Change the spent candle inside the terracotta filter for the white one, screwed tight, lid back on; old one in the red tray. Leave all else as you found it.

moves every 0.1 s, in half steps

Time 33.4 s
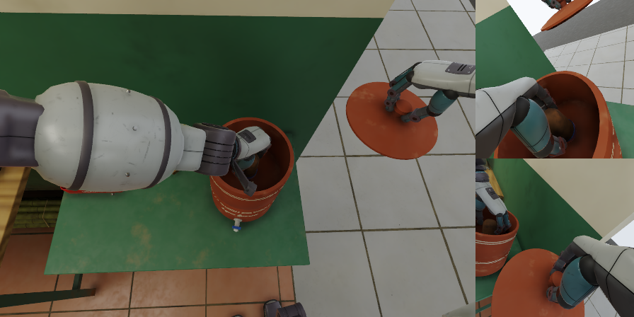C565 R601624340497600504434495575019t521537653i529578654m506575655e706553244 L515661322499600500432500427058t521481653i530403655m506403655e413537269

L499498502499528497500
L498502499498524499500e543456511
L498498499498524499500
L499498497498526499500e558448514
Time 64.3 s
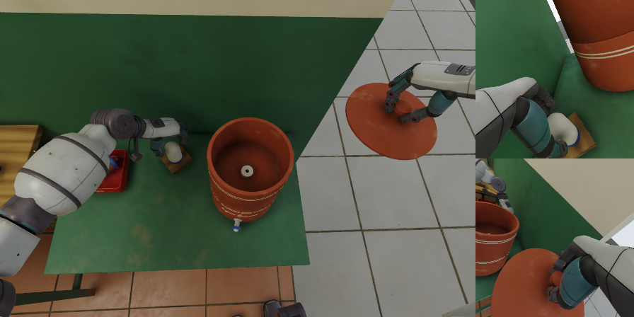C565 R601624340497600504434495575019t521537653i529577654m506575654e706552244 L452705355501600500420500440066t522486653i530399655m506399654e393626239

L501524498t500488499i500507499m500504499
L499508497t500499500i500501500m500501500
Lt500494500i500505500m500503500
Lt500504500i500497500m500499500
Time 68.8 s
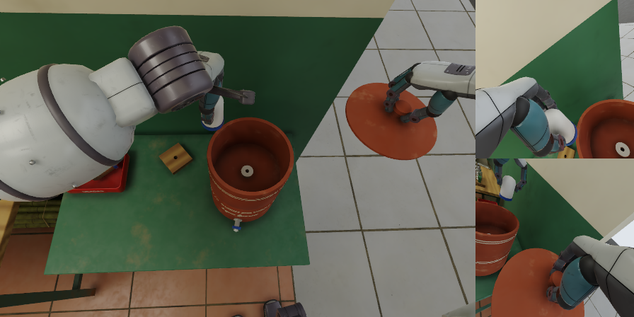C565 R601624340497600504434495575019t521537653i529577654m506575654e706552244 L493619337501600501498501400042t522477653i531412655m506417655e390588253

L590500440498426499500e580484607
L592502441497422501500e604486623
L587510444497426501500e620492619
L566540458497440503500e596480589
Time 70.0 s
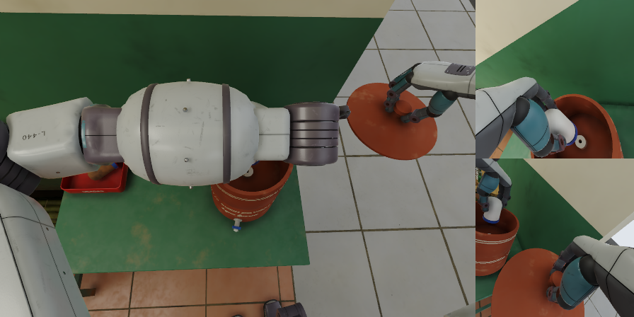C565 R601624340496600504434495575019t521537653i529577654m506575654e706552244 L514635323500600500566500425042t522477653i531412655m506417655e419579284

hold
hold
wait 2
L499526497e500482500
L498556499e503464503
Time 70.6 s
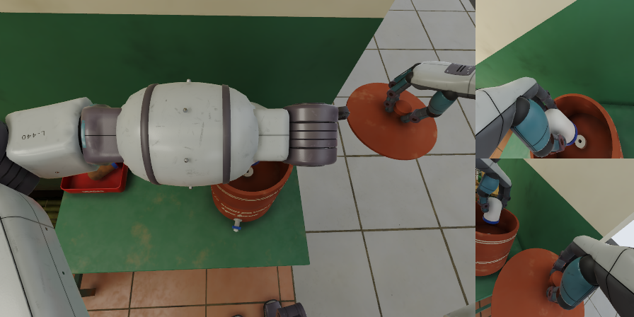C565 R601624340497600504434495575019t521537653i529577654m506575654e706552244 L514638322500600500566500424042t522477653i531412655m506417655e419578284

L498572499e510460507
L498572499e514468509
L498564499e512492508
L498550499e507514504
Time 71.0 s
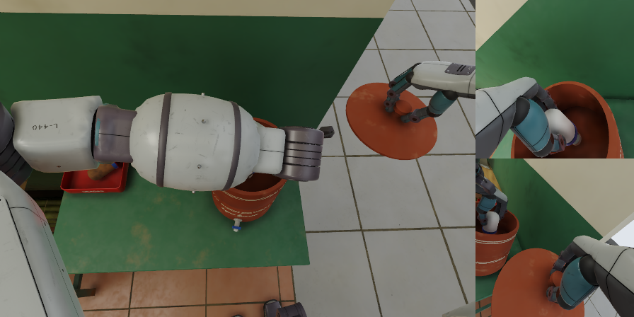C565 R601624340497600504434495575019t521537653i529577654m506575654e706552244 L514653323500600500566500425042t522477653i531412655m506417655e422572286

L499528497e501516503
L501506498e500504500
Rt501514497m500495498
L500496500
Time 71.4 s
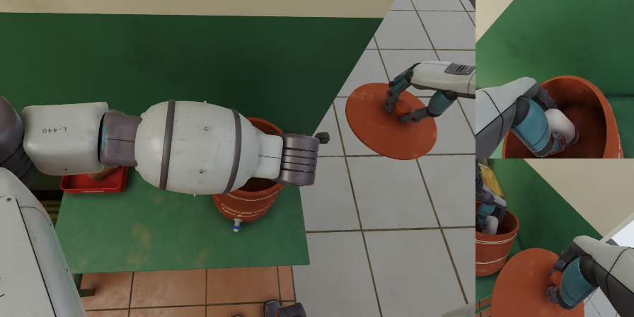C565 R601624340497600504434495575019t521537653i529577654m506575654e706552244 L514657323500600500566500425042t522477653i531412655m506417655e423574286

Li498522494
hold
hold
L500500500
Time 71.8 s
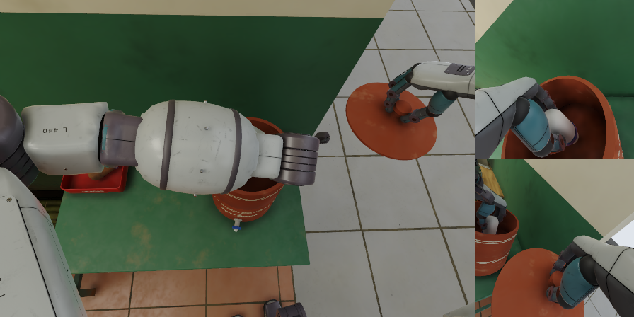C565 R601624340497600504434495575019t521537653i529577654m506575654e706552244 L514657323500600500566500425042t522477653i529412654m506417655e422575286

L500504500
L501506498
L501506498
L501506498
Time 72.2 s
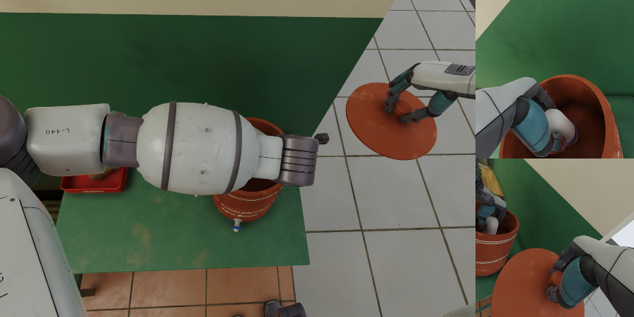C565 R601624340497600504434495575019t521537653i529577654m506575654e706552244 L514659323500600500566500425042t522477653i529412654m506417655e423576286

L499504497
hold
hold
L500498500
hold
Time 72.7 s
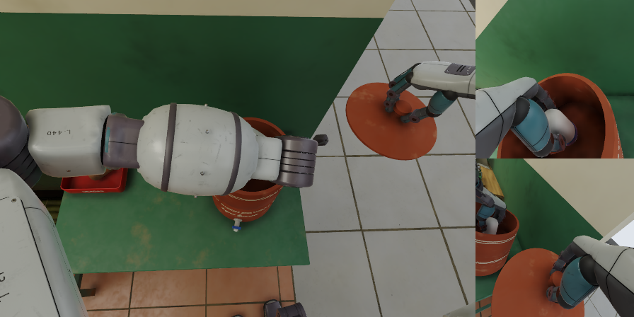C565 R601624340497600504434495575019t521537653i529577654m506575654e706552244 L514660323500600500566500425042t523477653i529412654m506417655e423576286

Lt501468492m501511496e498510499
Le493530496
Le490548493
Le490550491
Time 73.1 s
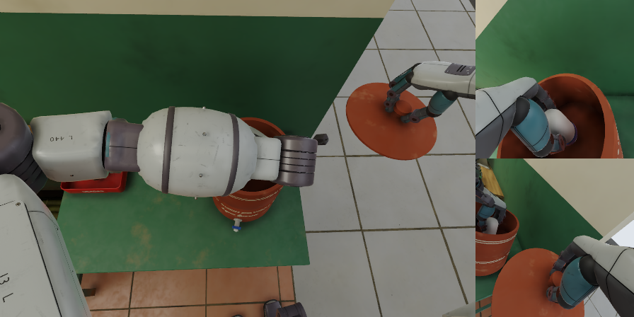C565 R601624340496600504434495575019t521537653i529577654m506575654e706552244 L514660323500600500566500425042t522477653i529412654m506417655e421582286

hold
hold
hold
hold
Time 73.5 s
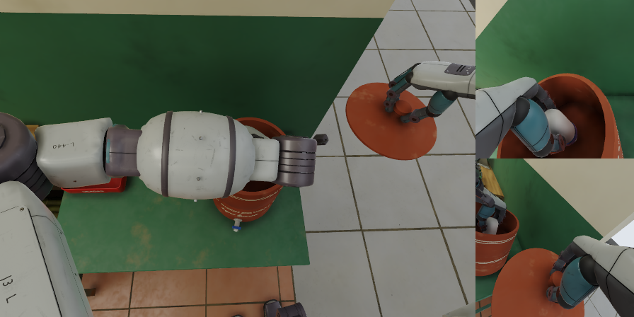C565 R601624340497600504434495575019t521537653i529577654m506575654e706552244 L514660323500600500566500425042t522477653i529412654m506417655e421586285

hold
L499502497
L501504498e503486503
L501506498e505476506
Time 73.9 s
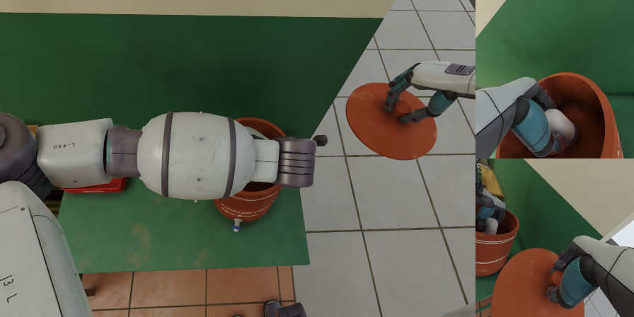C565 R601624340497600504434495575019t521537653i529577654m506575654e706552244 L514661323500600500566500425042t522477653i529412654m506417655e421585285

L500504500502502501500e503472505
L500502500502512501500e494478498
L500500500500524500500
L500500500498538499500
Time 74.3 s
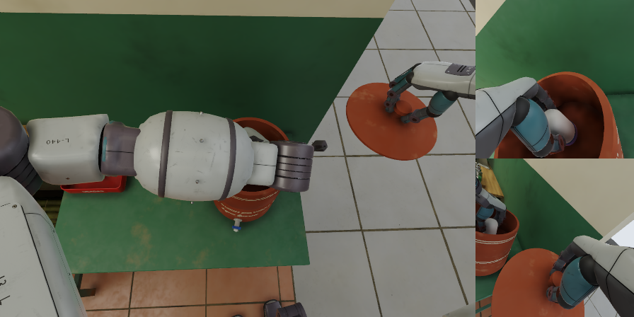C565 R601624340496600504434495575019t521537653i529577654m506575654e706552244 L514661323500600501558501419042t521477653i529412654m506417655e420580285

L500500500498552499500
L501500498501566498500
L501500498501578498500
L501502498501592498500
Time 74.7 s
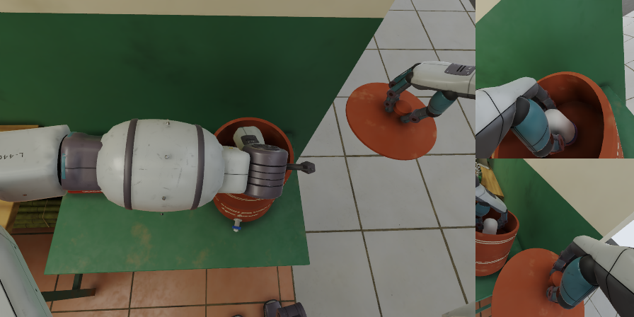C565 R601624340496600504434495575019t521537653i529577654m506575654e706552244 L514661323499600500514500401042t521477653i529412654m506417655e408577275

L501502496499600497500e434468429
L499500496499594497500
L499502496499586497500e474446462
L500502494499574497500
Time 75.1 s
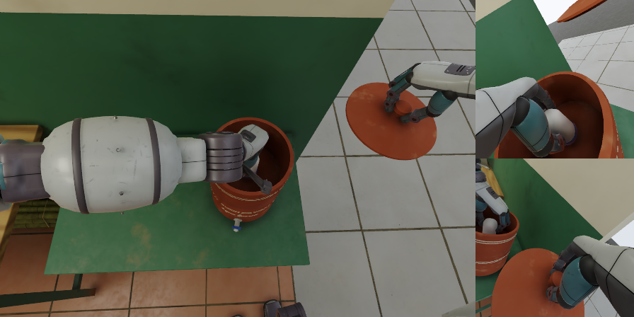C565 R601624340496600504434495575019t521537653i529577654m506575654e706552244 L515661323499600501447500416042t521477653i529412654m506417655e399568264

L500502494498554499500
L497502495498542499500e513446504
L498502493498538499500
L498502493498536499500
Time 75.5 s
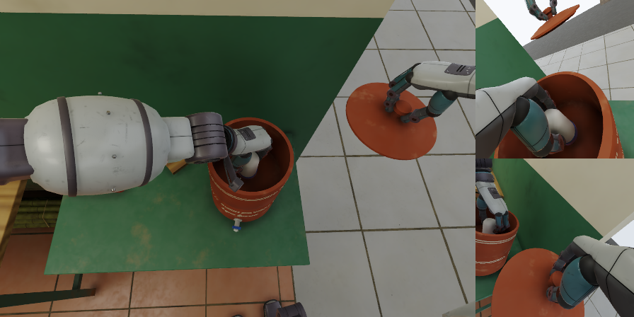C565 R601624340497600504434495575019t521537653i529577654m506575654e706552244 L515661323500600501420501440042t521477653i529412654m506416655e401556264

L497502495497536501500
L497502495497536501500e512492510
L497502497497536501500e485550500
L497500495497538501500e473580493
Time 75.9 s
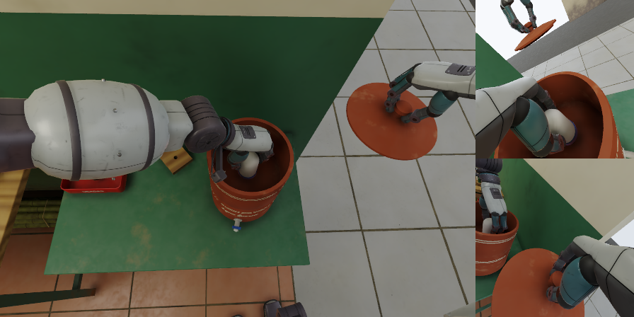C565 R601624340496600504434495575019t521537653i529577654m506575654e706552244 L515661323500600501407501464042t521477653i529412654m506417655e403555266

L495500494497538501500
L497502495498538499500
L497500495498546499500
L497500495497560501500e516554524
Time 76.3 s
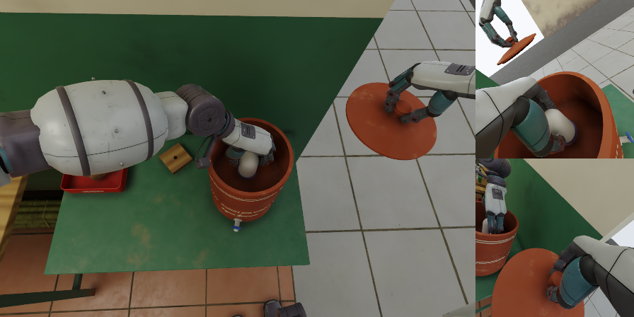C565 R601624340496600504434495575019t521537653i529577654m506575654e706552244 L515661323501600501400501495042t521477653i529412655m506416655e400570266

L497502495499572502500
L497502497499584502500e547540550
L497500497499598504500
L497500497499604504500e578518571
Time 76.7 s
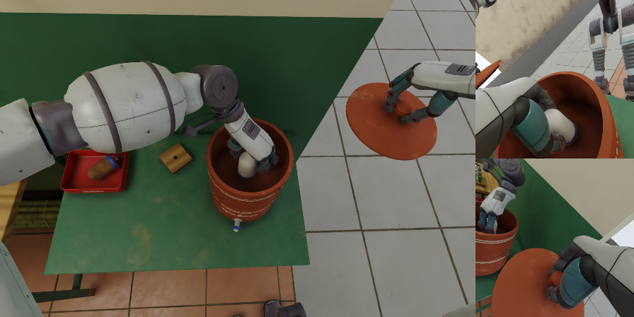C565 R601624340497600504434495575019t521537653i529577654m506575654e706552244 L515661323501600501416500554042t521477653i529412655m506416655e409579276

L499500497497606503500e585506569
L498500499499606504500e588496566
L498500499501606504500e586484559
L496500501501606504500e586468554
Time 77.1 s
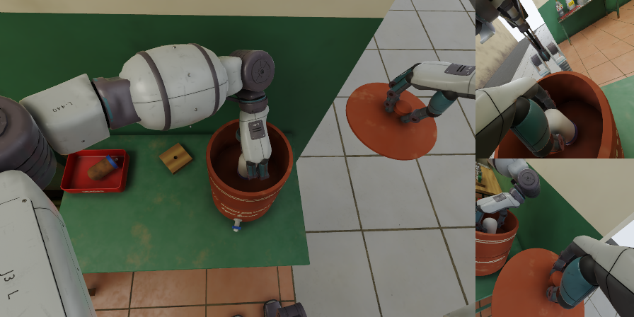C565 R601624340497600504434495575019t521537653i529577654m506575654e706553244 L515661322502600501480500598042t521477653i529412655m506416655e426579289

L497500501501606504500e577466543
L497498501501606503500e567472534
L499498504501604503500e557470526
L499498504503594503500
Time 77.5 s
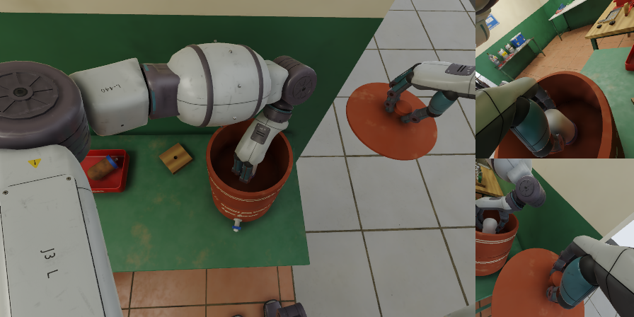C565 R601624340497600504434495575019t521537653i529577654m506575654e706552244 L515661322502600499556500583042t521477653i529412655m506416655e440573296

L501498504503578503500e528474511
L501498503501552503500
L501498503502522501500
hold
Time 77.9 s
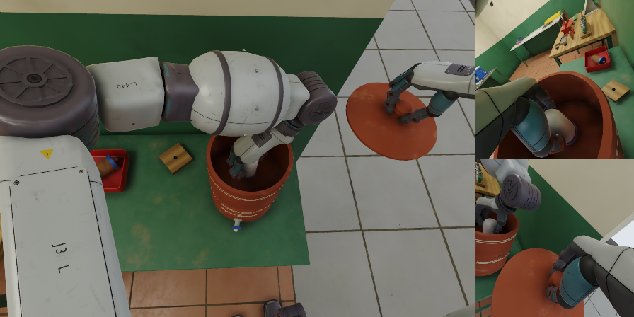C565 R601624340497600504434495575019t521537653i529577654m506575654e706552244 L515661322500600499584500555042t521477653i529412655m506416655e444570298

hold
L501498503502502501500t501478495i501516496m501509497
L501498503502504501500t500493499i500505499m500503499
Lt500501500i500499500m500499500
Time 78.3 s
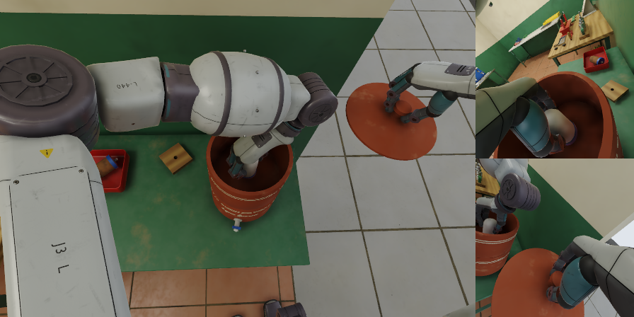C565 R601624340497600504434495575019t521537653i529577654m506575654e706552244 L515661322500600500585500553043t521477653i529411655m506416655e444570298

hold
Lt500501500i499500500
Lt500501500i499500500m500500499
Lt501504500i500498500m500498500
L500498500500496500500t501506500i500494500m501491500
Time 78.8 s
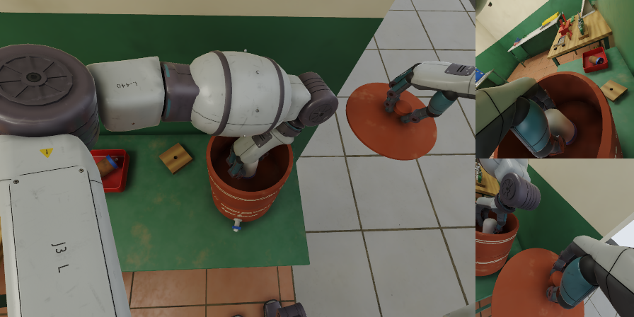C565 R601624340497600504434495575019t521537653i529577654m506575654e706552244 L515661322500600500585500553048t521479653i528408655m505413655e444570298

L500498500500478500500t501504500i501492500m501487499
L498500499500456500500t500501500i501495500e490512497
L498500499500438500500t500498500i501499500m500496500
L498498499500424500500i501502500m500501500e472520489
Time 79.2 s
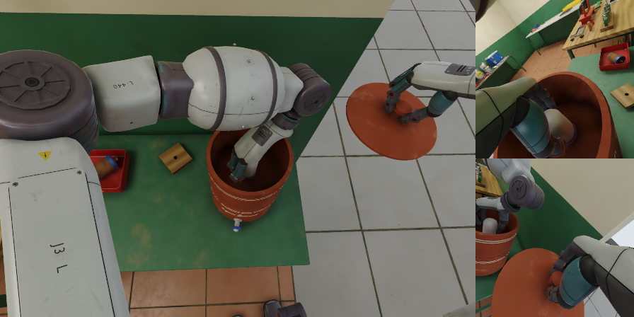C565 R601624340496600504434495575019t521537653i529577654m506575654e706552244 L515661322500600500566500575061t521482653i529402655m506401654e442572297

L498500499500412500500
L498500499500404500500e449520476
L499500497501400498500e439516468
L499500497499400497500e429514459
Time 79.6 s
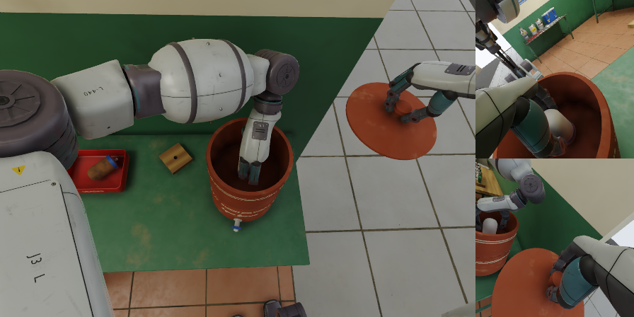C565 R601624340496600504434495575019t521537653i529577654m506575654e706552244 L515661323499600501501499600058t521481653i530403655m506403654e432576292

L497500497499402497500
L498498499501402498500e419506445
L499500497501400498500e417498438
L499498497501400496500e420490435
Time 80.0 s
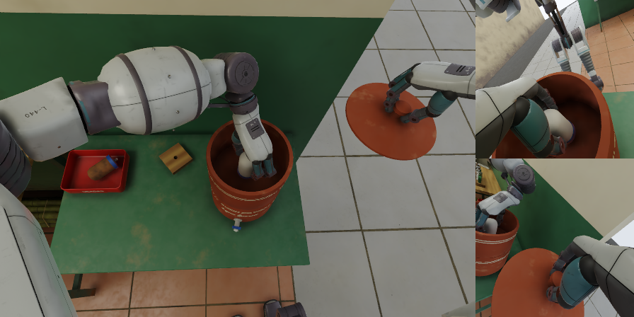C565 R601624340496600504434495575019t521537653i529577654m506575654e706552244 L515661322498600500433499574058t521481653i530403655m506403654e416577281

L499498497501402496500
L499500497501404496500e434470435
L499498497501412496500
L499496497503422497500e469440459
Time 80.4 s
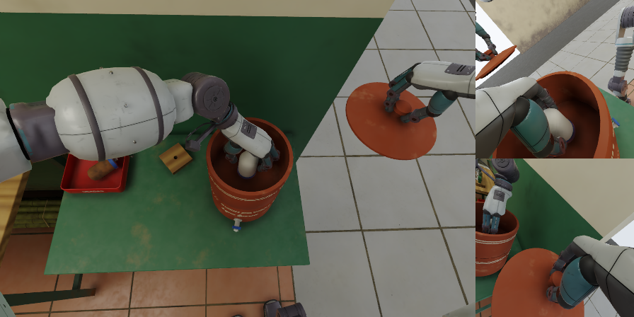C565 R601624340496600504434495575019t521537653i529577654m506575654e706552244 L514661323499600500401499512058t521481653i530403655m506403654e403570269

L501500496503432499500
L501496498503448499500
L501498498501460498500e510434495
L501500498501466498500
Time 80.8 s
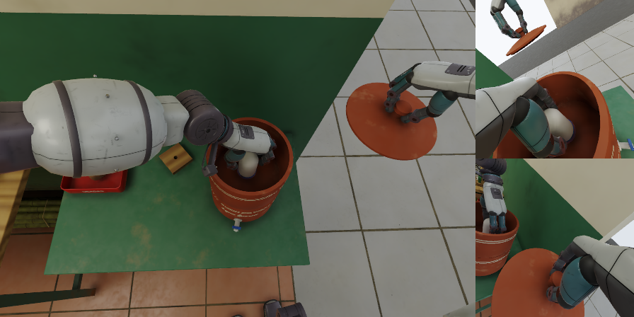C565 R601624340496600504434495575019t521537653i529577654m506575654e706552244 L514661323500600500405500470058t521481653i530403655m506403654e403555266

L499500497502468501500e527428507
L499498497502466501500e511462499
Re500500500 L502498494500462500500e481524488
L499500496500458500500e457578478
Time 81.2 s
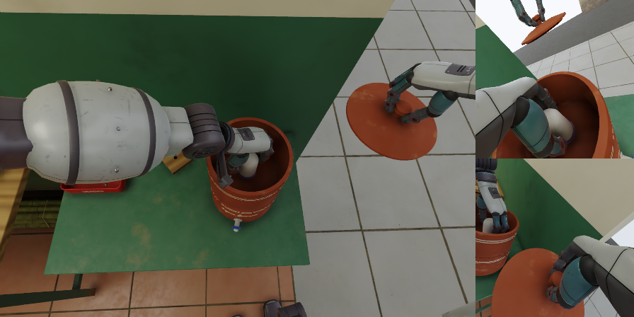C565 R601624340496600504434495575019t521537653i529577654m506575654e706553244 L515661322500600499416500446058t521481653i530403655m506403654e404550265

L497498501502454501500
L497500501500452500500
L500500500500446500500
L502500501502430501500e497564510
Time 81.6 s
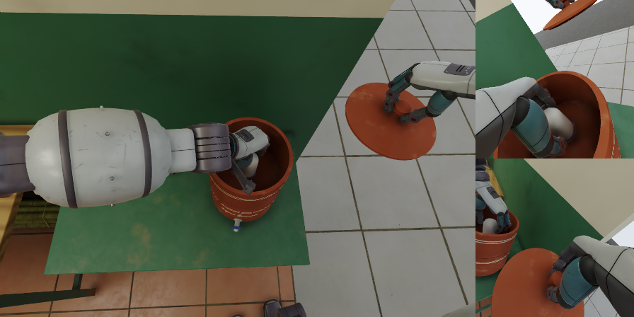C565 R601624340497600504434495575019t521537653i529577654m506575654e706552244 L514661322500600499441499419058t521481653i530403655m506403654e398565263

L502500501502416501500e519556531
L501498498502408501500
L501498498501404503500e561540567
L500500500501402503500e578532577
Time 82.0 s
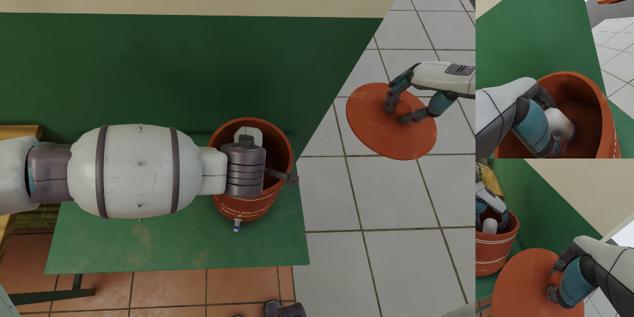C565 R601624340497600504434495575019t521537653i529577654m506575654e706553244 L514661322502600500504500400058t521481653i530403655m506403654e405577272

L503502499499404504500e587524578
L503502497499416504500e583514568
L501500496499436504500
L499502496499464504500
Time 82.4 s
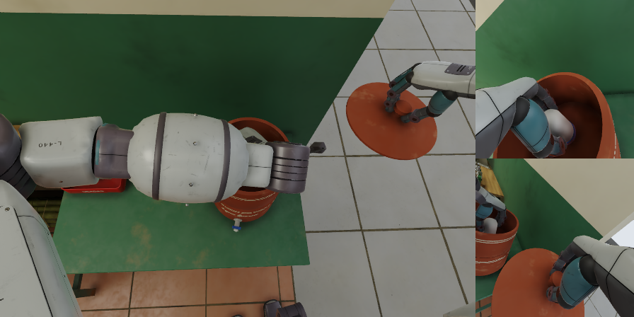C565 R601624340497600504434495575019t521537653i529577654m506575654e706553244 L514661323502600501562499421058t521481653i530403655m506403654e419581284

hold
L499500497
hold
hold
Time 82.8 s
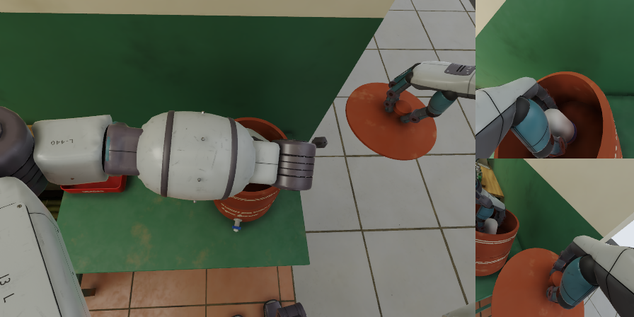C565 R601624340497600504434495575019t521537653i529577654m506575654e706553244 L514661322501600501566500425058t521481653i530403655m506403654e421582286

hold
hold
L501500498
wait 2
L500500500i500501500
Lt500496500i500504500m500504500
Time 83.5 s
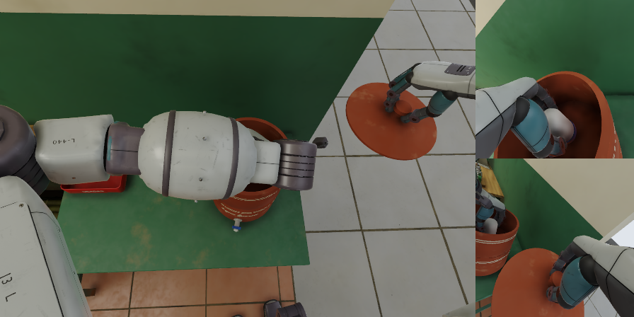C565 R601624340497600504434495575019t521537653i529577654m506575654e706553244 L514661322500600500566500425058t521481653i530404655m506403654e422582286

Lt500495500i500506500m500505500
Li500506500
Rt500515495i500490497m500496498 Lt500496500i500506500m500505500
Lt500496500i500501500m500505500
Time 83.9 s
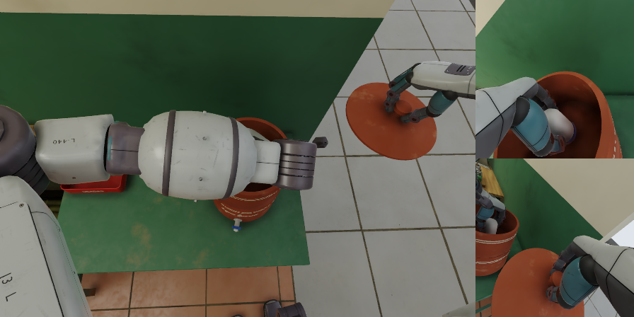C565 R601624340497600504434495575019t521537653i529577654m506575654e706553244 L514661322500600500566500425048t522477653i530408655m506408654e422582286

Lt500501500
Lm500505500
Lt500493499i500508499m500502500
Lt501480496i499515497m500505498
Lt502469493i499522495m500509497
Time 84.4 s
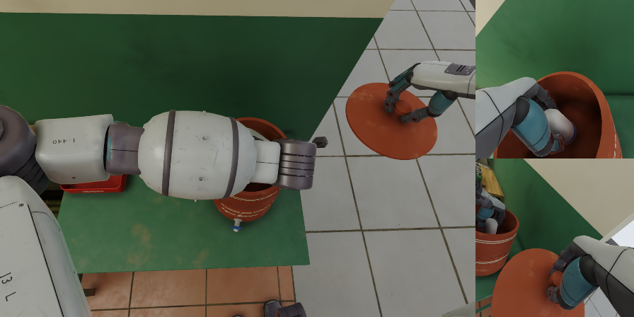C565 R601624340497600504434495575019t520537652i530577654m505575654e706553244 L514661323500600500566500425044t521475653i530410655m506412654e422582286

L501500498500512500500t503468491i499522494m500510496
L498500499500532500500t503468492i500523494m500511497e476480482
L496500499500552500500
L496500499500570500500e441464454
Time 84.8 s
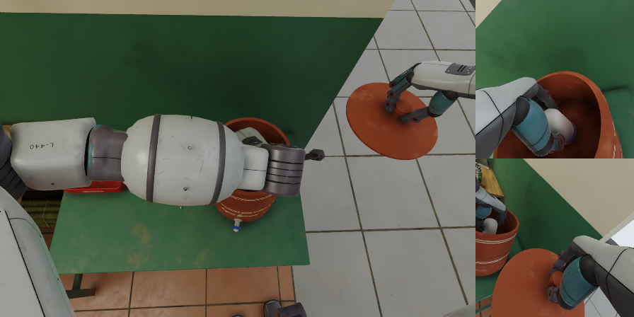C565 R601624340496600504434495575019t520537652i530577654m505575654e706552244 L514661323500600500541500409043t521475653i530410655m506412654e417579282

Rt502514496 L498500499501584498500
L498500499501594498500e424466428
L497500497501598498500
L499500497501596498500e446458437
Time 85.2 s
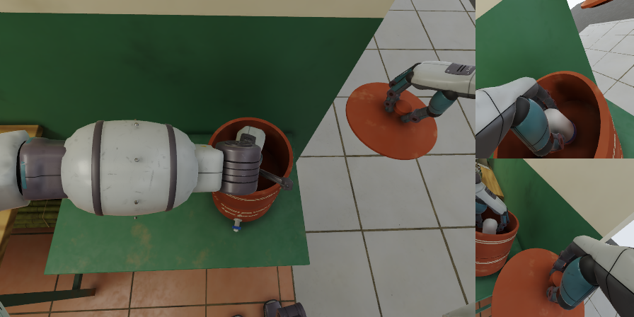C565 R601624340496600504434495575019t521537652i530577654m505575654e706552244 L514661323499600500473500404043t521474653i531410655m506412654e403571269

L499500497499588497500
L499502497499576497500e487440475
L499502497499568497500
L499502497499558497500
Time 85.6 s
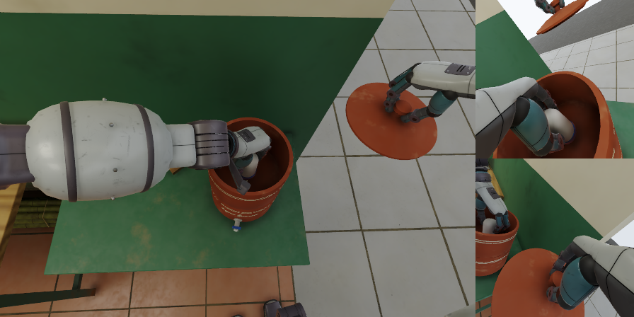C565 R601624340497600504434495575019t521537652i530577654m505575654e706552244 L515661323499600501425500433043t521474653i531410655m505412654e400558264

L499500497499544497500e537422516
L497500497498536499500
L497500497498532499500e529456515
L498500499500530500500
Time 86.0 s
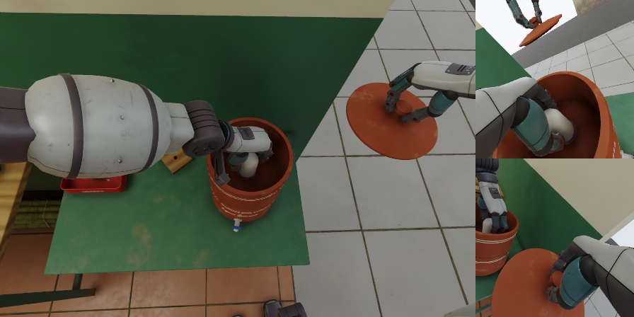C565 R601624340496600504434495575019t521537652i530577654m505575654e706552244 L515661323500600500410500456043t521474653i531410655m505412654e407544267

L499500497500532500500
L497502497500536500500
L499500497498546499500
L499500497498554499500
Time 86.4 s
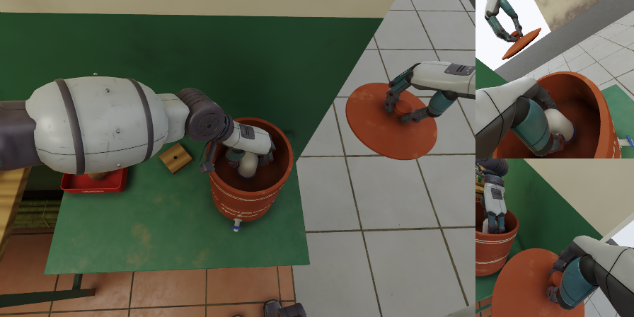C565 R601624340497600504434495575019t521537652i530577654m505575654e706552244 L515661323500600500401500485043t521474653i531410655m505412654e402558266

L499500497500558500500e500574515
L499502497500570500500
L499502497499588502500e538556546
L499502497499596502500e559538560
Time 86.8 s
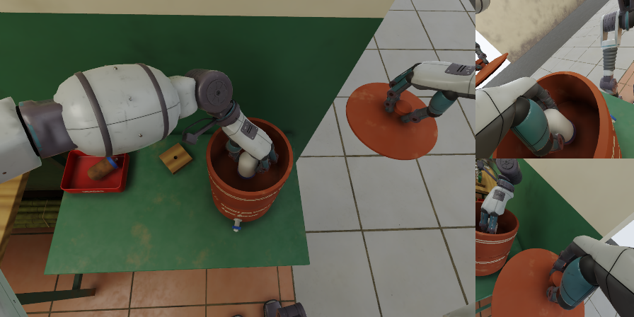C565 R601624340497600504434495575019t521537652i530577654m505575654e706552244 L515661323500600501409500542043t520474653i531410655m505412654e405574272

L499502497499598502500e568522563
L499500497499600502500e576514564
L501500498499600502500t506468492i499523494e583504564
L501500498499598502500e581496557
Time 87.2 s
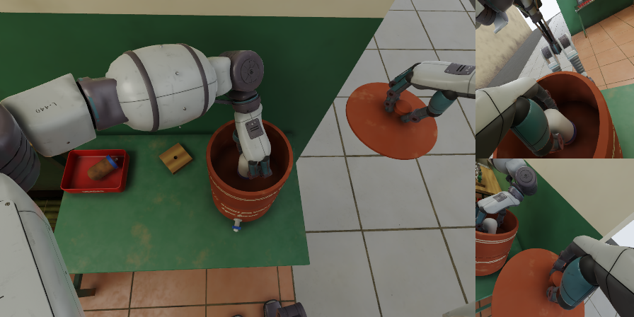C565 R601624340497600504434495575019t521537652i530577654m505575654e706553244 L515661323502600500462500593043t521475653i531411655m505413654e420577285

L499500497501598504500e582490553
L499500497501600504500e576484545
L498500499501600504500e568482536
L498500499501598503500e560478529
